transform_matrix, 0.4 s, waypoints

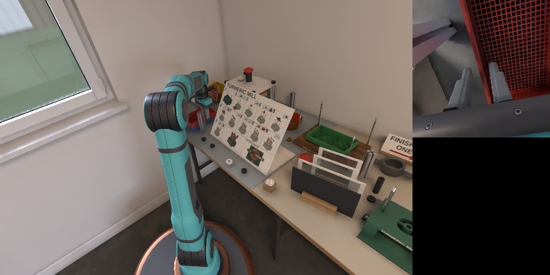R 464 520 63, 0 0 -100, -10 100 0, 24. Base. Camera -16 -495 754, 33 73 -60, 85 -51 -15
matrix: -0.995 -0.098 -0.003 0.464 -0.098 0.995 -0.001 0.520 0.003 -0.001 -1.000 0.063; gripper: 0.024
base: 0.000 0.000 0.000

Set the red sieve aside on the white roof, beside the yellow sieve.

matrix: -0.995 -0.098 -0.002 0.464 -0.098 0.995 0.000 0.520 0.002 0.000 -1.000 0.050
